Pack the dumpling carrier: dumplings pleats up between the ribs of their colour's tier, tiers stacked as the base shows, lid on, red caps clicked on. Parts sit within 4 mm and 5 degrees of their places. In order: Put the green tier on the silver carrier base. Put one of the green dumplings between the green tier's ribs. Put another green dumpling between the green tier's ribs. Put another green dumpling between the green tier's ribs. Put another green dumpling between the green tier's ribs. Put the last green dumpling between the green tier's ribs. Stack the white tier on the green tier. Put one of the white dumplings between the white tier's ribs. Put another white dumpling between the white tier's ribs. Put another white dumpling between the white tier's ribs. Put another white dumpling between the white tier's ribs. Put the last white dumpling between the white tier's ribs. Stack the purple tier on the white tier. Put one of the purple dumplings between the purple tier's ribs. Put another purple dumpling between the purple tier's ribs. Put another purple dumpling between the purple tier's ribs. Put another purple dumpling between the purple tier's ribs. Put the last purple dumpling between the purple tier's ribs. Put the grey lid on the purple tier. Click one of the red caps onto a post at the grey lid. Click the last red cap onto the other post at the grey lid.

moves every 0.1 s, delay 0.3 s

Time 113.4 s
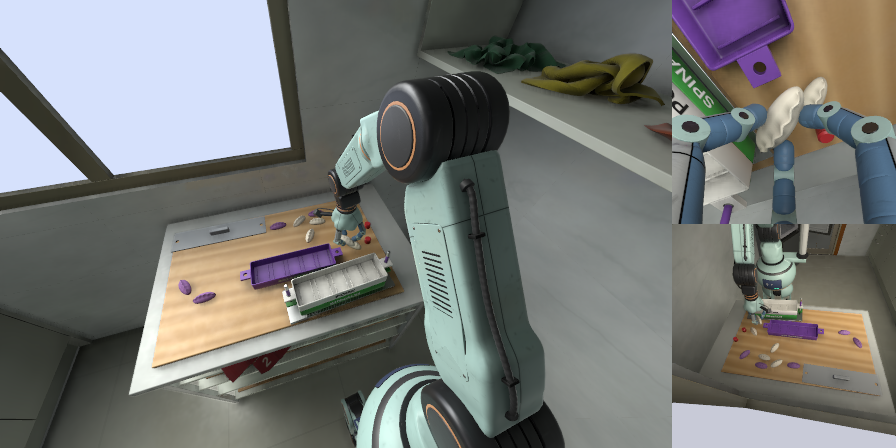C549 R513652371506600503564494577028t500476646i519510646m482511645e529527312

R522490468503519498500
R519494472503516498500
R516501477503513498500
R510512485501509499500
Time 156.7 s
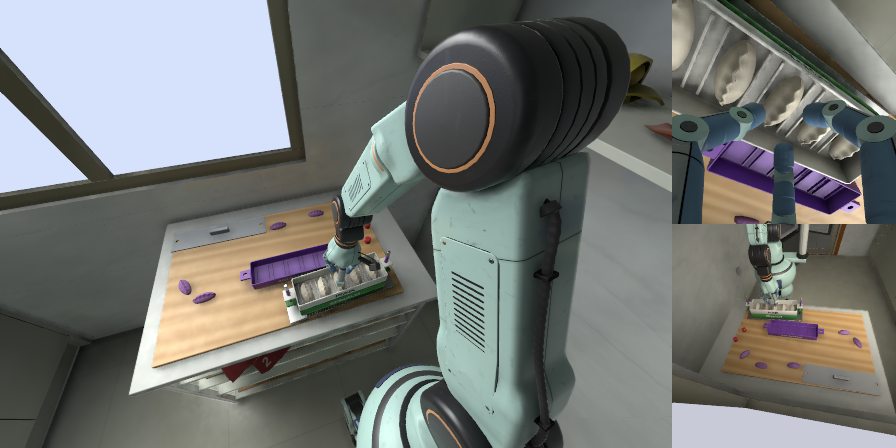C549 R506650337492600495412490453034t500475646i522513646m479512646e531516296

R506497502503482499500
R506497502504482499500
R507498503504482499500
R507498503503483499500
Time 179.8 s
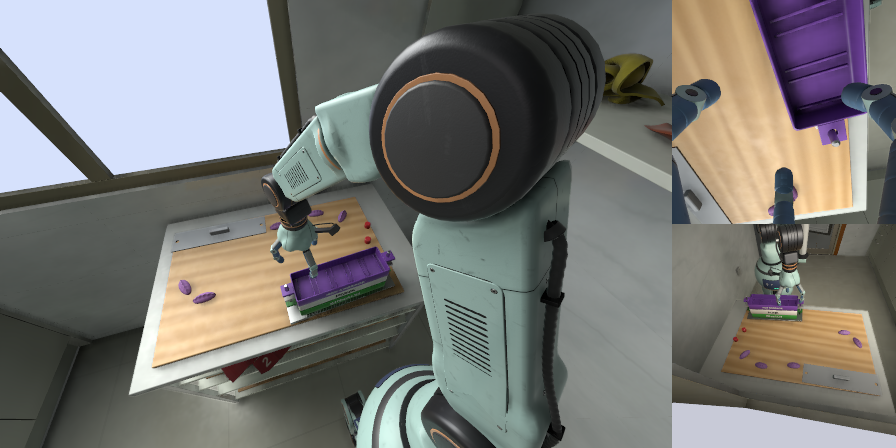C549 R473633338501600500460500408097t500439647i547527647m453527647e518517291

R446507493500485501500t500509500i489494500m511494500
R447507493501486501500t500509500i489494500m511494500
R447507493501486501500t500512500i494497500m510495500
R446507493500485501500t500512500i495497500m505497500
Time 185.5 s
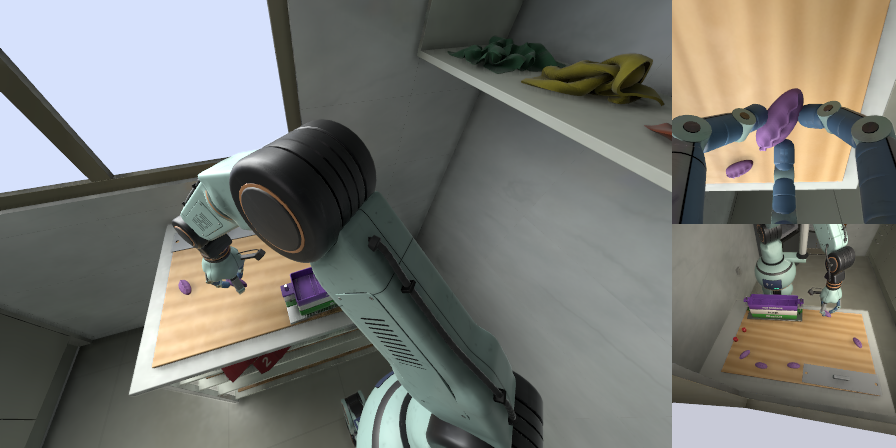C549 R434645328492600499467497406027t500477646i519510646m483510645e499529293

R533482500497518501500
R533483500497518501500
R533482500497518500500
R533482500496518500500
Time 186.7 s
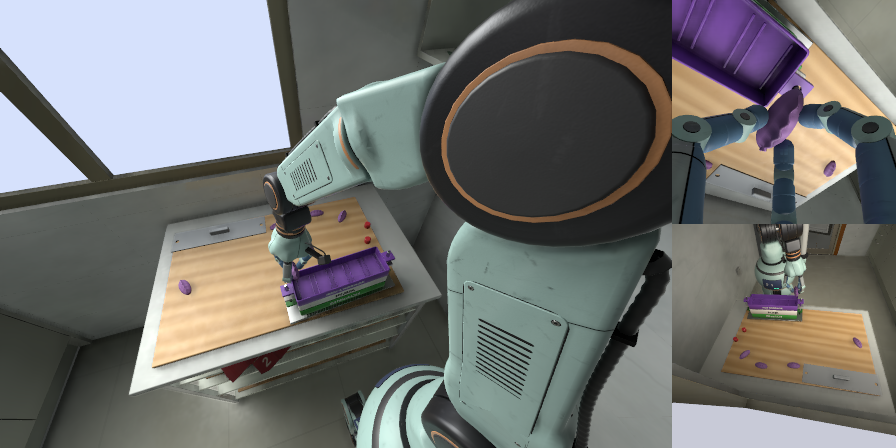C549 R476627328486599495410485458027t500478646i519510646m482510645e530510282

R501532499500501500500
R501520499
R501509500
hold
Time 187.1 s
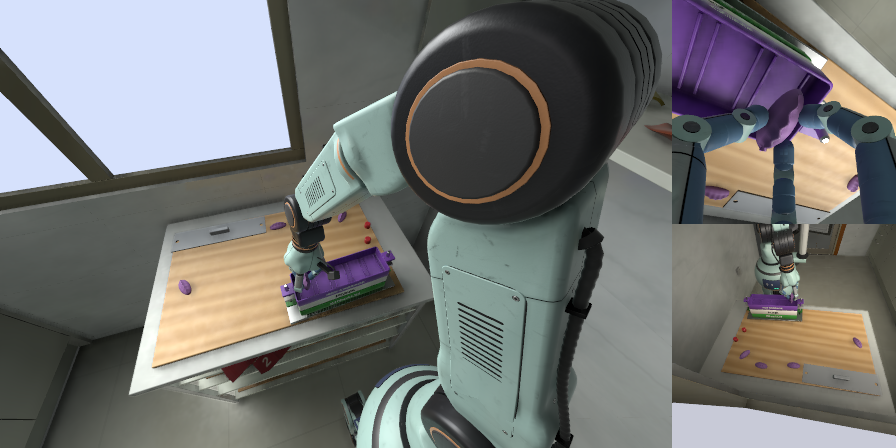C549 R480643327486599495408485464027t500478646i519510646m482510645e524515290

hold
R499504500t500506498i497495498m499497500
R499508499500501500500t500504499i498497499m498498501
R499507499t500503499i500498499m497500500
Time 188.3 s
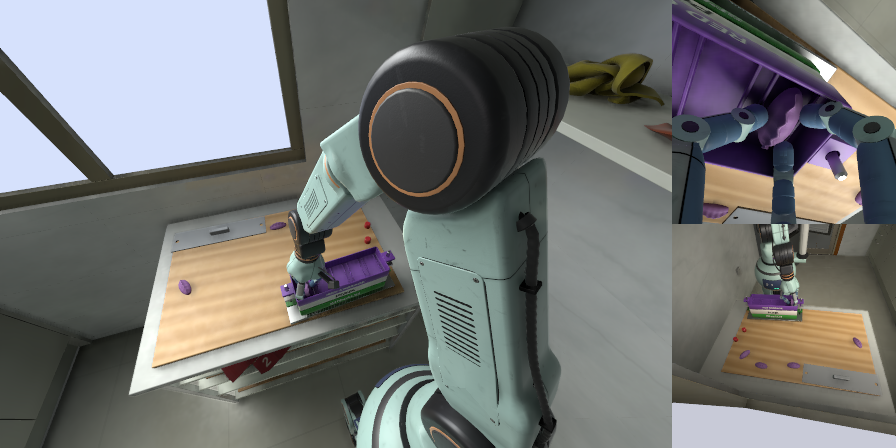C549 R479649327485599495407485465031t500477646i520512646m479512646e522517293

Rt500499500i501500500
R500500500500501500500t500497500i501501500m498501500
R500500500t500497500i502502500
Rt500497500m497501500
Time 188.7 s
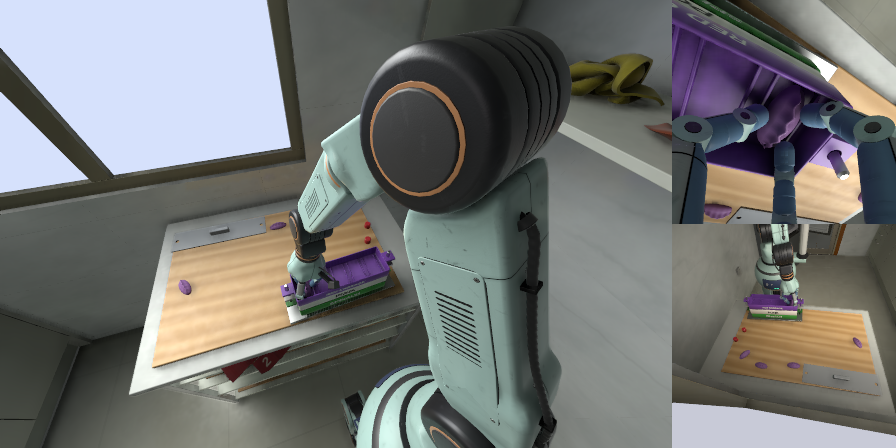C549 R480649328485599494407484468031t500477647i520511646m480512646e522517293

Ri503502501m497501501
hold
R500497500i504501501m497501501
R500492500i504501501
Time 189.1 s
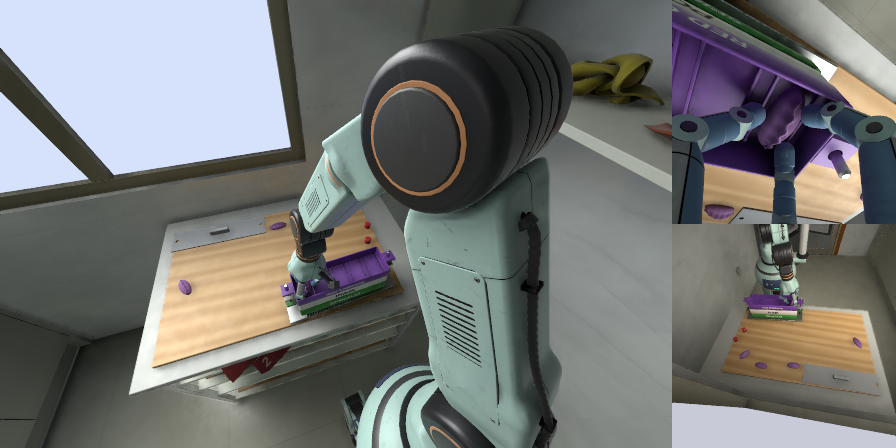C549 R480649328485599495406484468034t500474647i521513646m479513646e522517293

R500487500i502500500
R500484500i499500500m500499500
R500485500m501500500
R500490500
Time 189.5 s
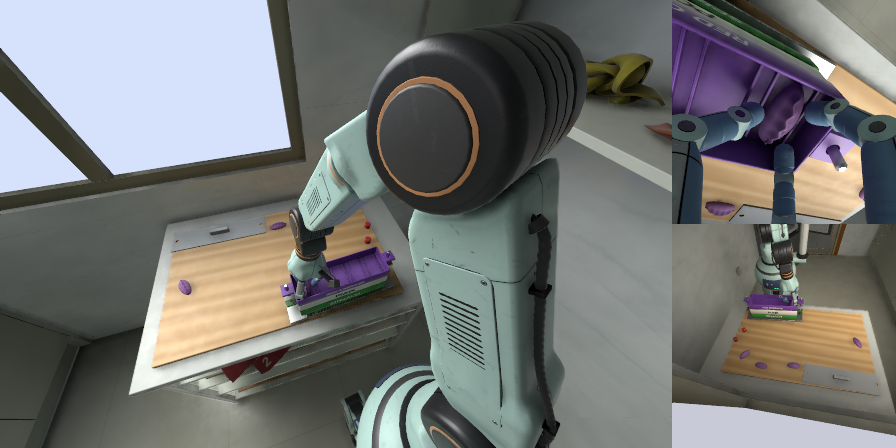C549 R480646327485599495406484468039t500473646i524514647m476514647e524515291

R499495500
hold
R500500500
hold
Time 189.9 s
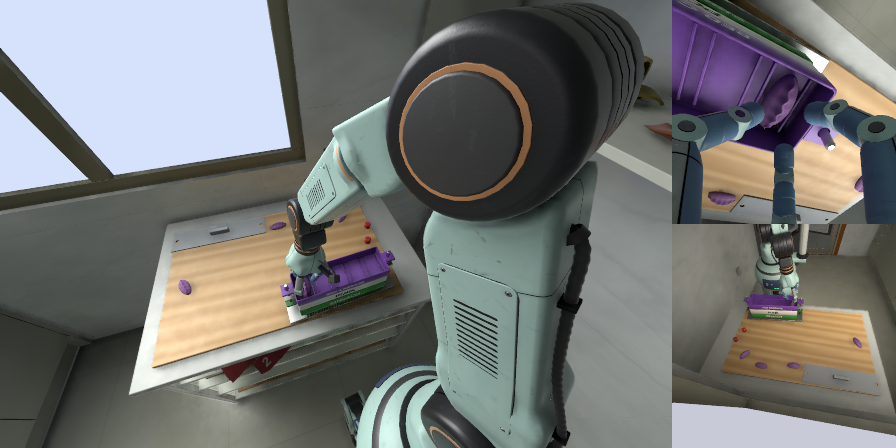C549 R480641327485599495406484468037t500473646i523514647m477514647e526513288

R501499501t500498500i502501500m498501500
R502495505500501500500
R503492511500502499500
R507495524499505498500
R511501538499508497500
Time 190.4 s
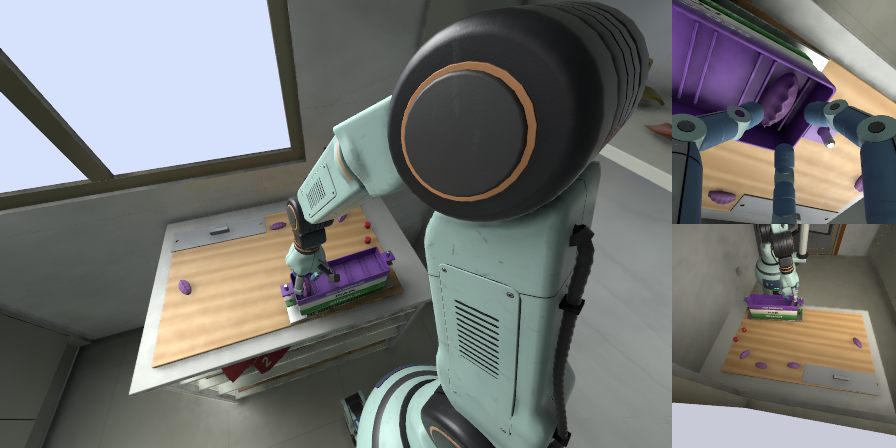C549 R480640328485599495406484469040t500472646i524514647m476514647e526513288

R514507547500511497500
R515510551500512497500
R516511552500511497500
R516511552500511497500
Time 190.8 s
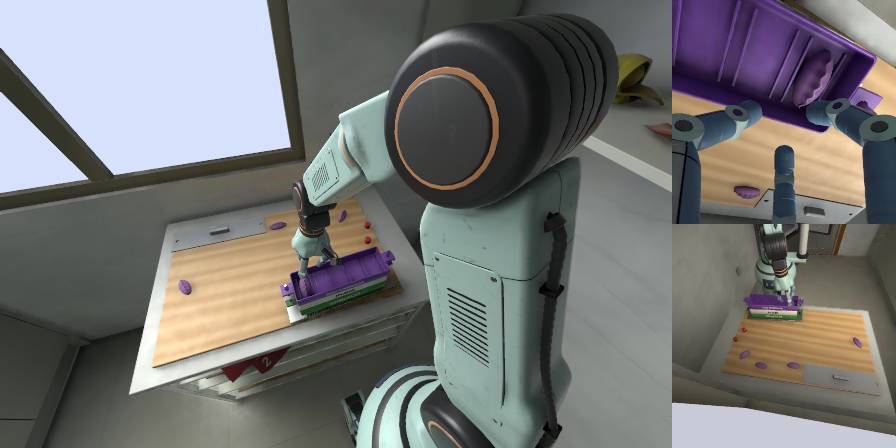C549 R484639340488599495403487478041t500471647i525515647m475515647e526515292

R515511552500512496500
R515512552501512496500
R516512552501511497500
R516512552501511497500
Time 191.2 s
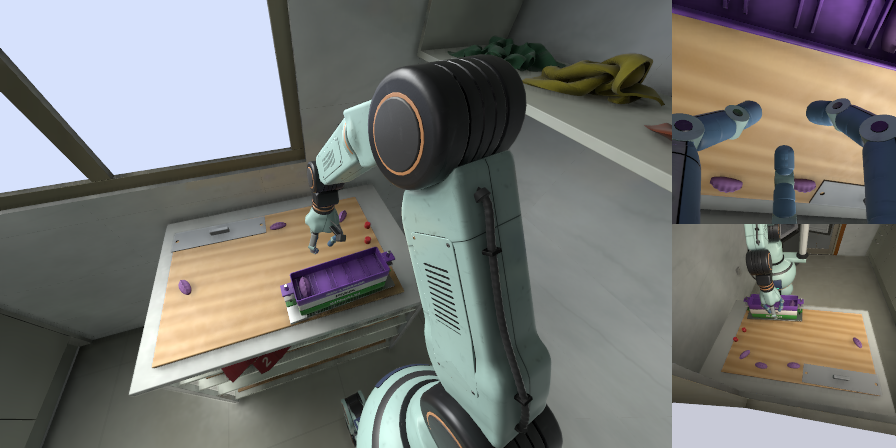C549 R492645366492600496400492497041t500471647i525515647m475515647e525526309

R516512552501512496500
R515512552502512497500
R515512552502512497500
R515513551502511497500
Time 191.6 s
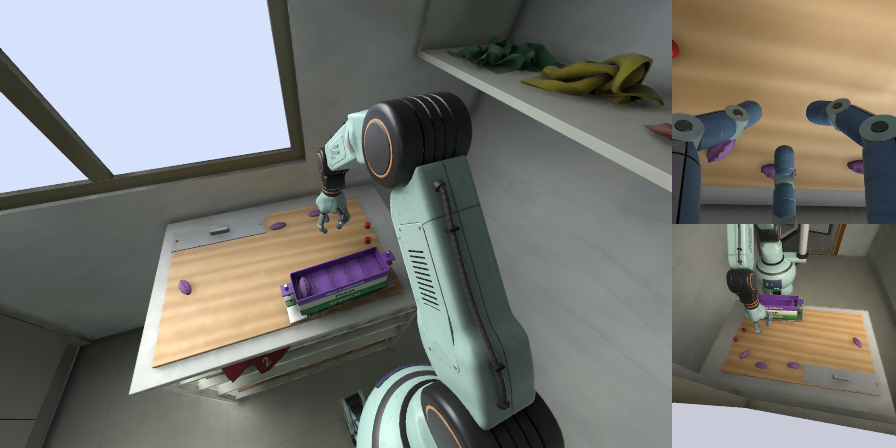C549 R499650388497600497401497515041t500471647i525515647m475515647e525539323

R514515547501510497500
R512517541501509497500
R507517527502506498500
R504515514502504500500
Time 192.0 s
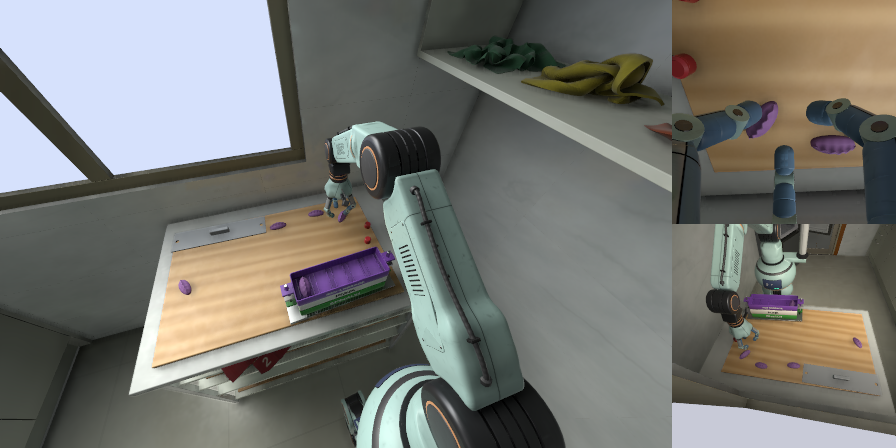C549 R506655410501600498405502531041t500471647i525515647m475515647e526558335

R501508505
hold
hold
hold
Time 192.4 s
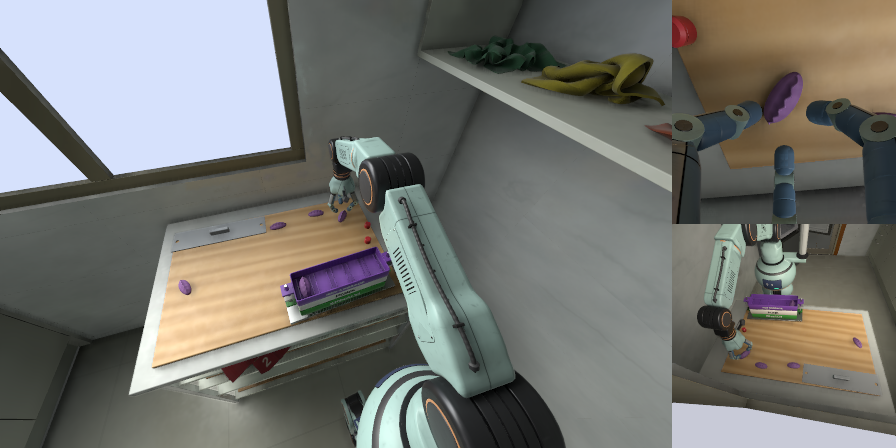C549 R509661418502600499407502538041t500471647i525515647m475515647e527569340

R500507500
R500514500
R500521500
R500523500
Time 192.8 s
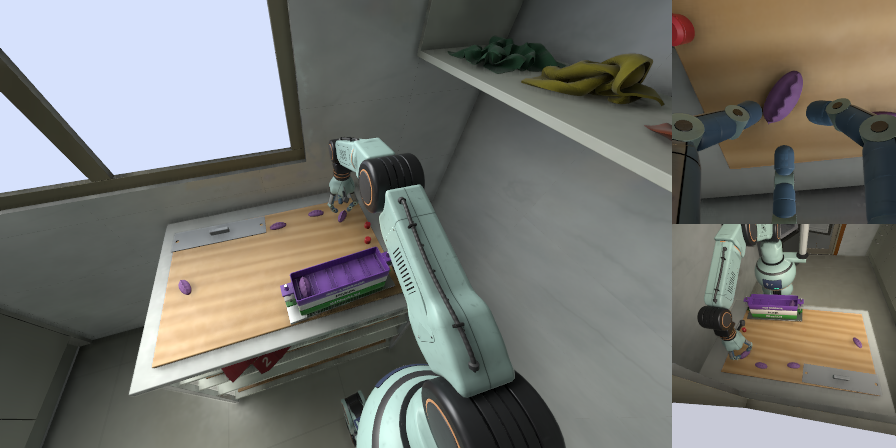C549 R508662418502600499407502537041t500471647i525515647m475515647e527569340

R500519500
R500511501500499500500
R500506500
hold
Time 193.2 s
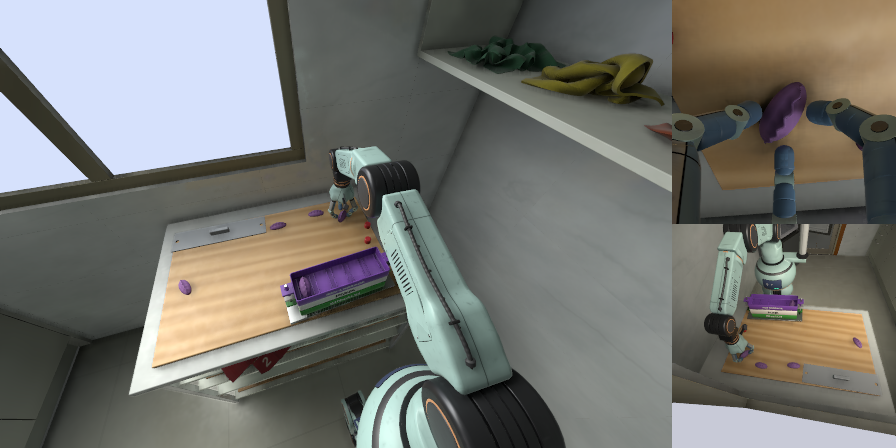C549 R508671418502600499407502537041t500471647i525515647m475515647e526574341

hold
Rt500505500i496497500m504497500
hold
Rt500505500i496497500m505497500
Rt500501499i499499499m502499499
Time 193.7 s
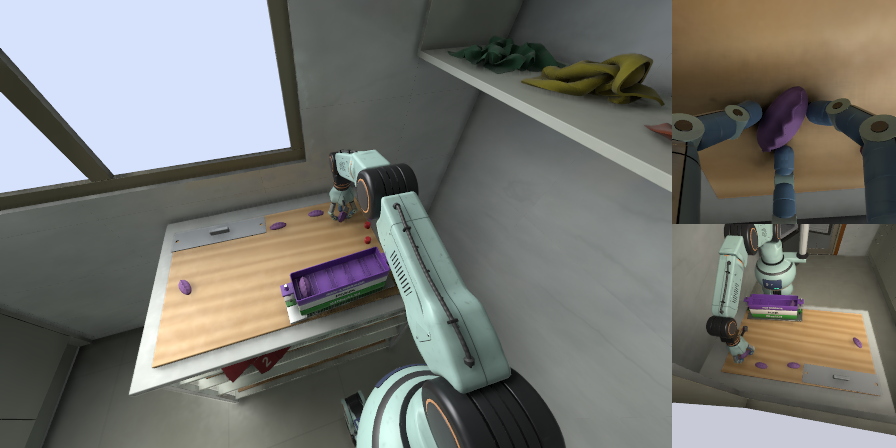C549 R508672418502600499407502537041t500471647i525515647m475515647e526576342

Rt500504498i494497497m506497497
Rt500506497i492495496m508495496
Rt500506498m507496497
Ri495496498m505496498
Rt500506498i495496498m505496498
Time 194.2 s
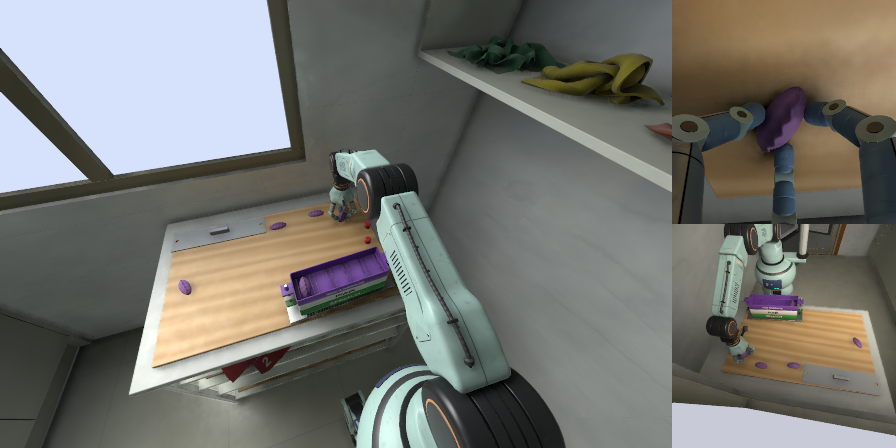C549 R508672418502600499407502537034t500475646i522513646m479513646e526576342

Rt500507498i494495498m506495498
Rt500508497i493494497m507495497
R500499500i493494497m507495497
R500496500
R500491499
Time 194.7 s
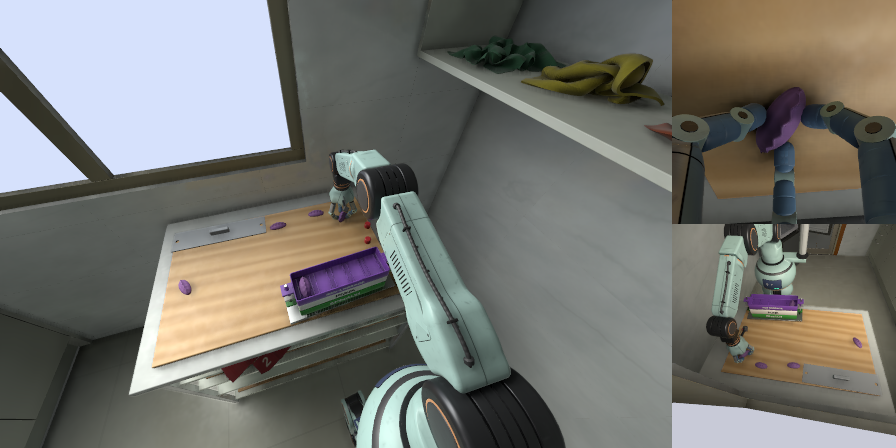C549 R508672418502600499407502537031t500476646i520512646m480512646e526576342

R500485497
R499481493500498500500
R499478480500495501500
R499477466499492501500t500508497m505495498
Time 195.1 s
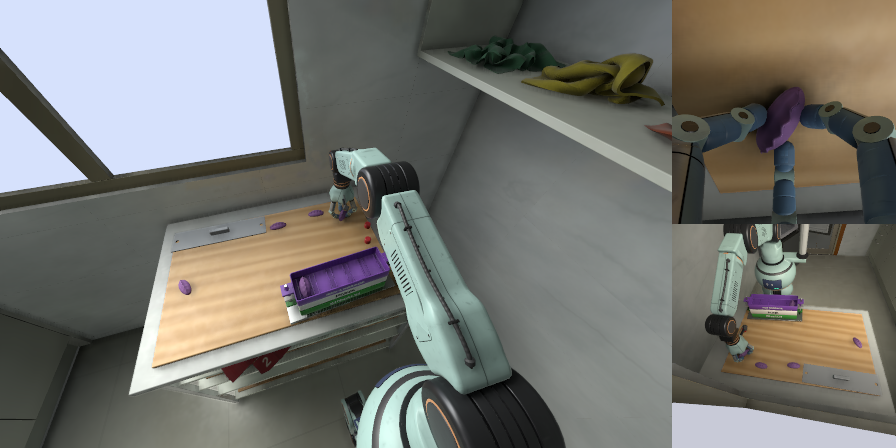C549 R508670418502600499407502537030t500476646i519511646m481511645e526574341

R498476457499489502500
R498477453499488502500
R499478452500488502500
R498478451499488502500
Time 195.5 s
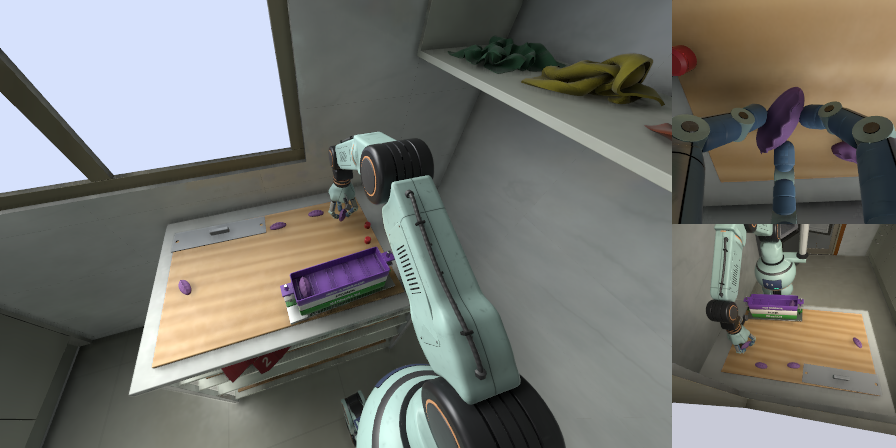C549 R508659405500600499403500526029t500476646i519511645m481511645e527553333

R498478452499488502500
R498478452499488502500i495494497m505495497
R498478452499487502500
R498478452500487502500
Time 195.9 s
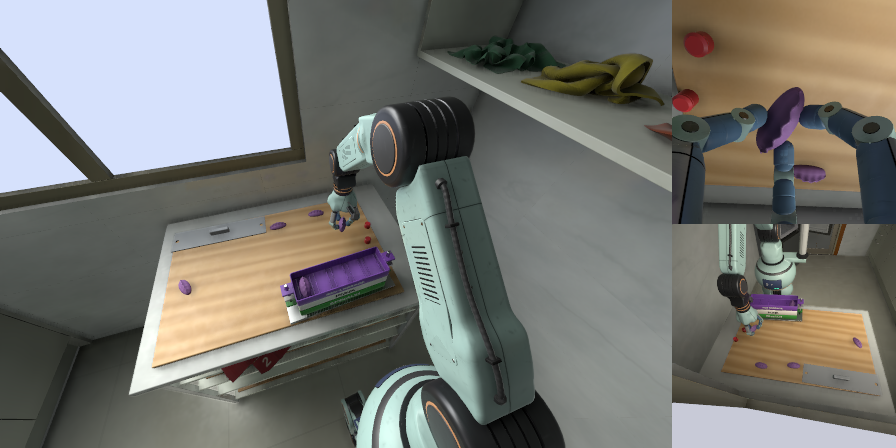C549 R507651386498600499401498510029t500476646i519511645m481511645e528538323

R498478452500488503500
R498478452499488503500m504495498
R498479452499488502500
R498483453500488502500
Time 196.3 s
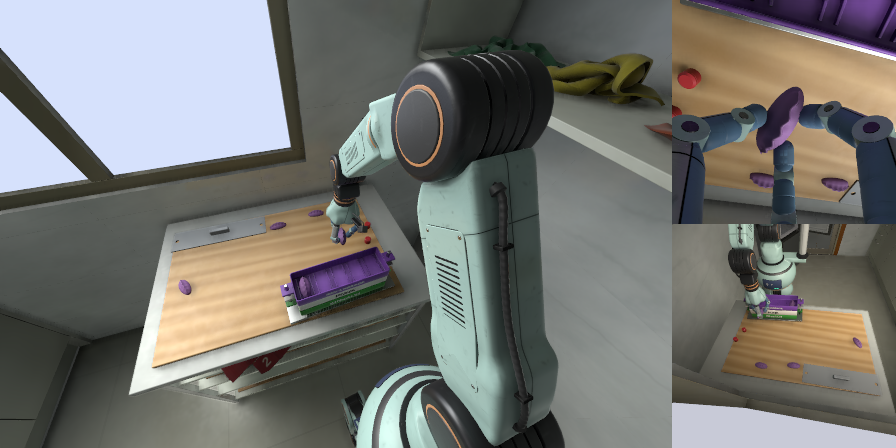C549 R506640363494600500401494489028t500476646i519510645m482510645e532520303

R498494458500489502500
R499506467500491502500
R499521481499494501500
R499531492
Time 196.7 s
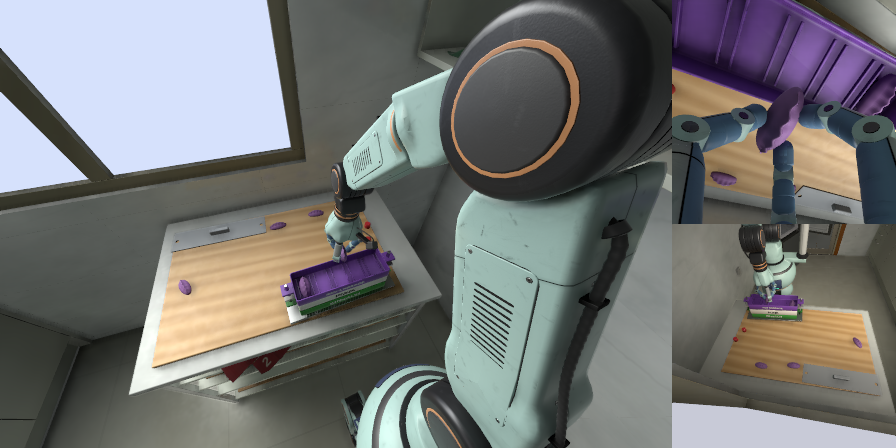C549 R505634342491600499405491471028t500476646i519510645m481510645e536511287

R499528498
R500519499500500500500
R501509499t500509497i496495498m503495499
hold
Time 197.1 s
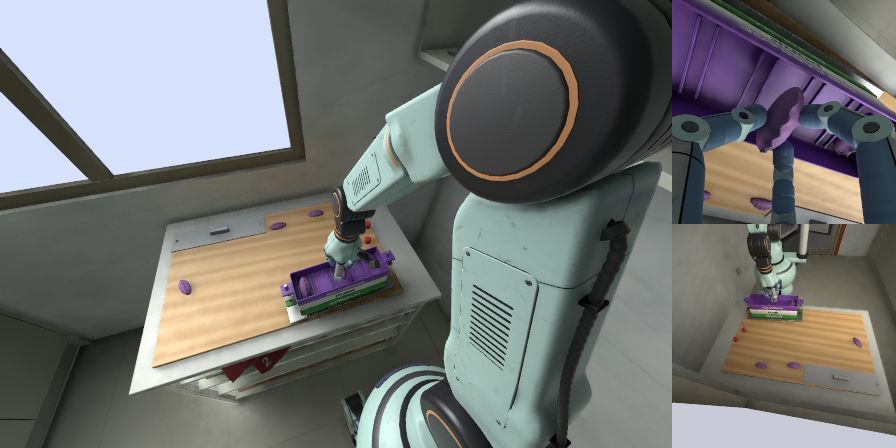C549 R504645337490599498406490467028t500476646i519510645m481510645e533513291

hold
hold
R499505500t500507497i497495498m502496498
R499508500t500505498i499497499m500498499
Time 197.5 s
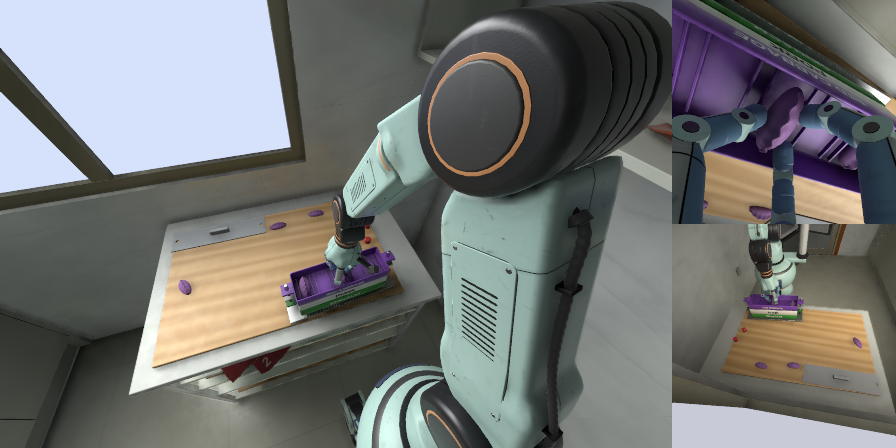C549 R504647337490599498406490466029t500477646i519510645m481510646e532514293

R500506500t500503499i500498500m499499500
R500502500t500502499i501499500m499500500
Ri501500500
Rt500502499m498500500
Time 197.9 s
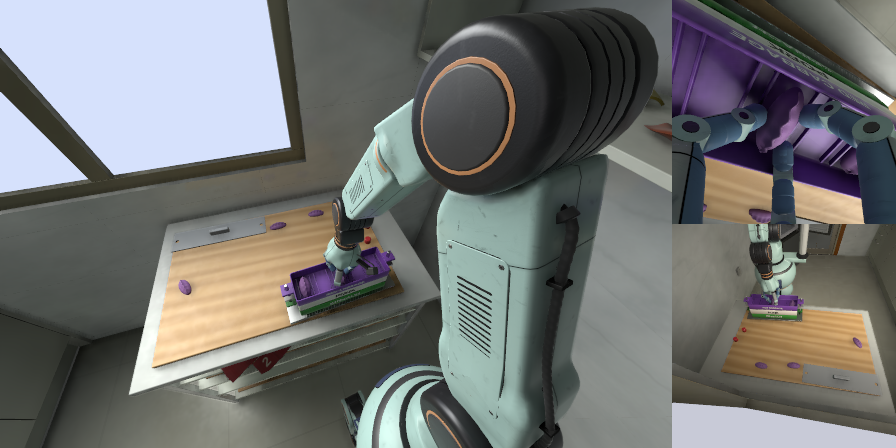C549 R504649337490599498406490466029t500476646i519510645m481510646e532515294

Rt500502500i502500501
Rt500501500i502500501m498500501
hold
R500500499500499500500
Ri501500500m499500500
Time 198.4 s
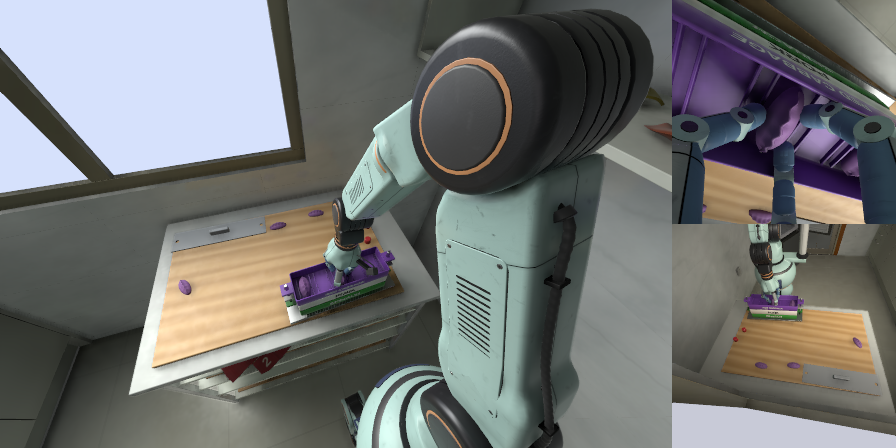C549 R504649337490599498406490466031t500475646i520511646m480511646e531515294

Rt500501500
Rt500499500i501500500
Rt500498500i502501500m498501500
Rt500498500
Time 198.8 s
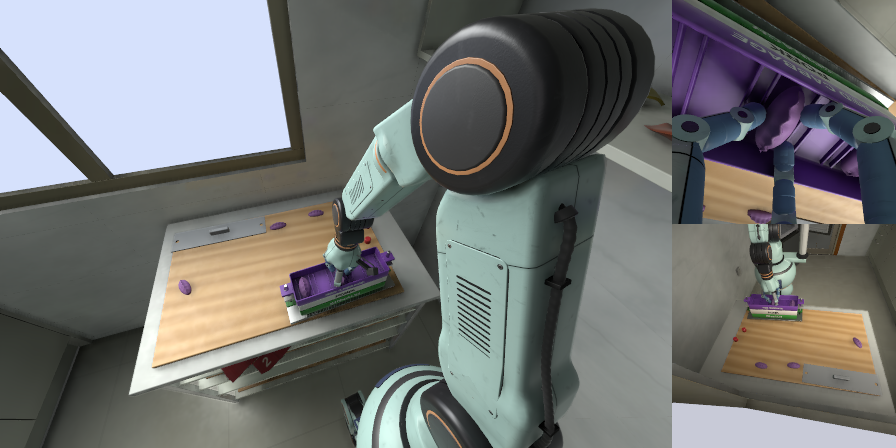C549 R504649336490599498407490466032t500475647i520512646m480512646e531515294

hold
Ri503501500
R500497500m497501501
R500493500i504501501
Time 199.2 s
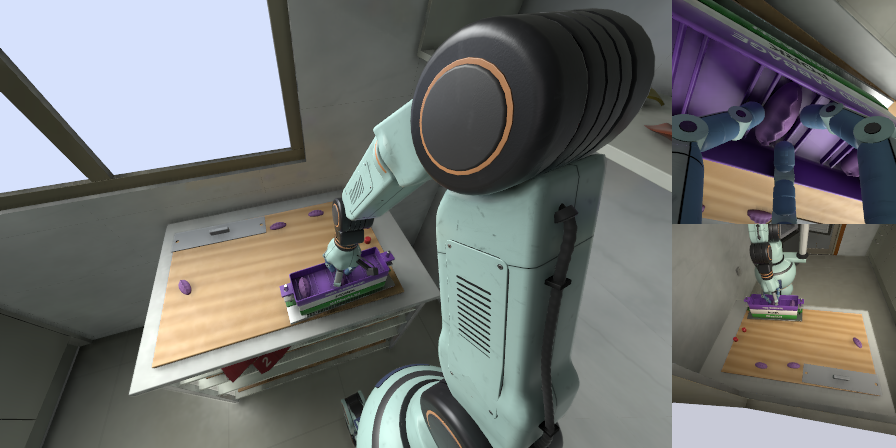C549 R504649336490599498407490466033t500473647i520512646m480512646e531515294

R500487500m497501500
R500483500m499501500
R500485500
R500490500
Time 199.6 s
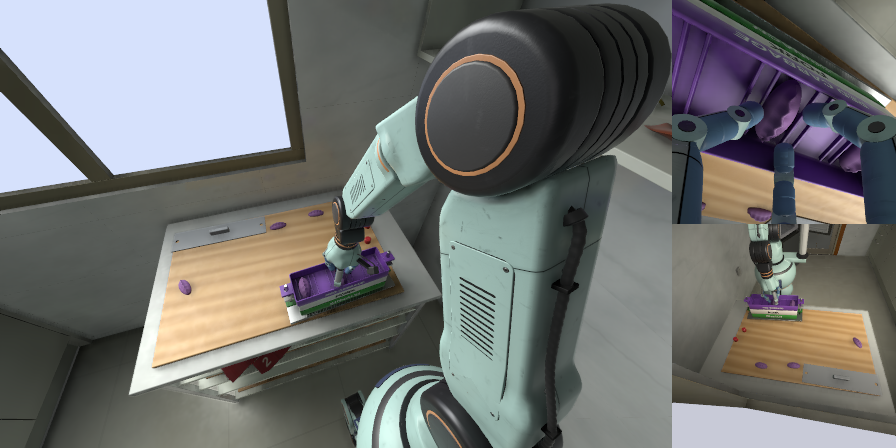C549 R504646336490599498407490466037t500473647i523513646m478513646e533514292

R500495500
hold
hold
hold
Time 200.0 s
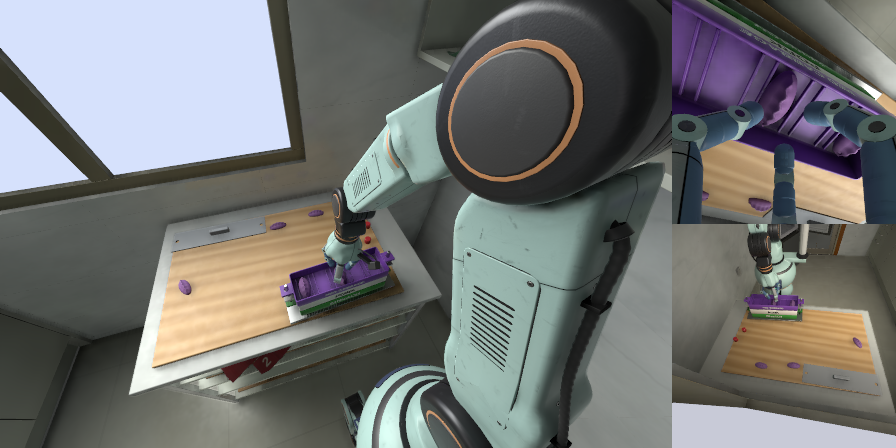C549 R504641336490599498407490466038t500473647i523513647m477513646e534512288

R500493501t500498500i502501500m498501500
R499485503500502500500
R497481510500506500500
R495484517499510499500
R493493526499514499500
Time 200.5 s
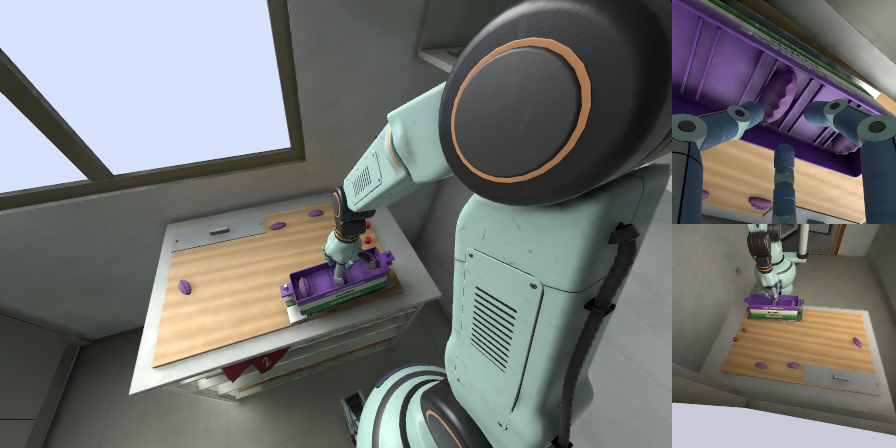C549 R504640336490599498407490466038t500472647i524513647m477514646e535511288

R492503531499517499500
R491509533499519499500
R491511533500519499500
R491512534500519499500
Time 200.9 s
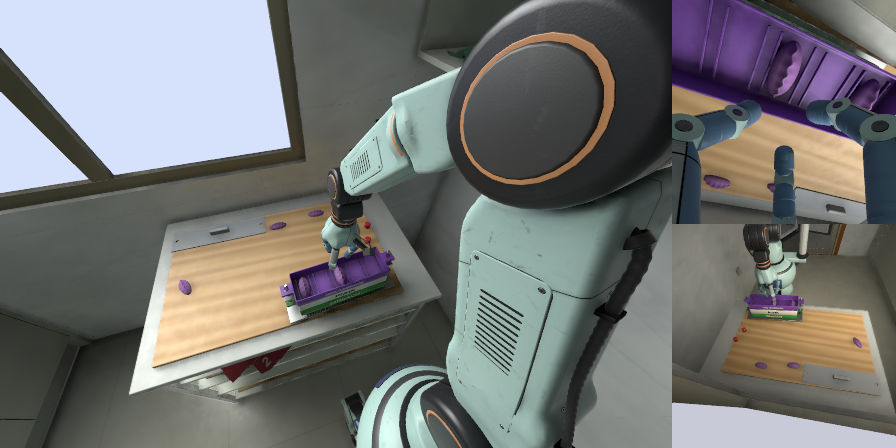C549 R502634344490600499403490479042t500471647i525514647m475514646e535512288

R491512534500519499500
R491512534500519499500
R491512533500519499500
R490513532500519500500
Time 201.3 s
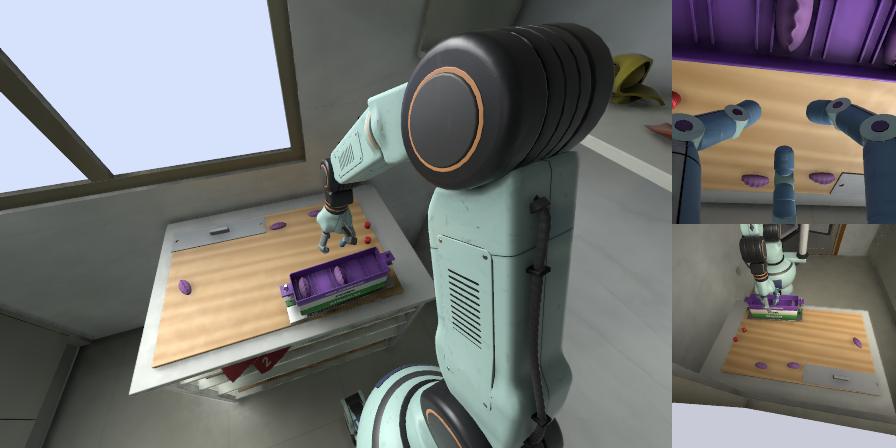C549 R498639360492600500401492511042t500471647i525514647m475515646e529520302

R490513533500519500500
R491512533500519499500
R491512533501519499500
R491512533501519500500
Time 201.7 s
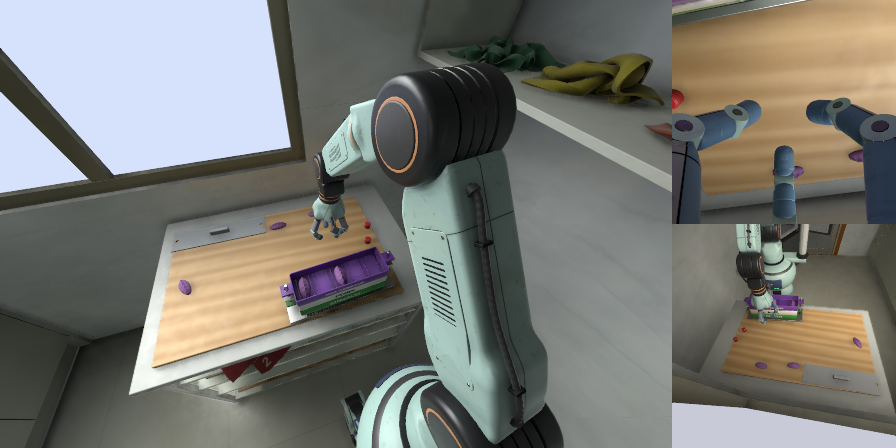C549 R494644374493600501408494539042t500471647i525514647m475515646e525529313

R491512533501519500500
R491512533500519500500
R491512533500519500500
R491512533501519500500
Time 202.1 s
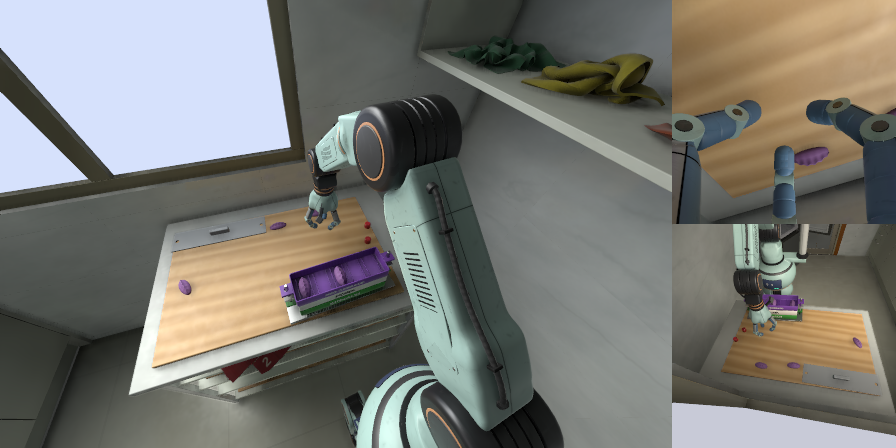C549 R490649389495600502423495564042t500471647i525514647m475515646e521541322

R491512533501519500500
R491512533501519500500
R491512533501519500500
R491511531501517500500
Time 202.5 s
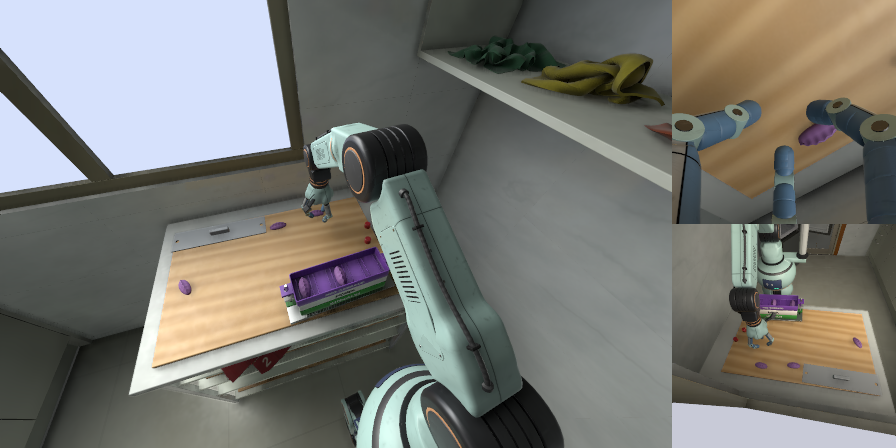C549 R486654404496600504445495583042t500471647i525514647m475515646e518555331

R492510528501515500500
R494508521501512500500
R496505514501508501500
hold
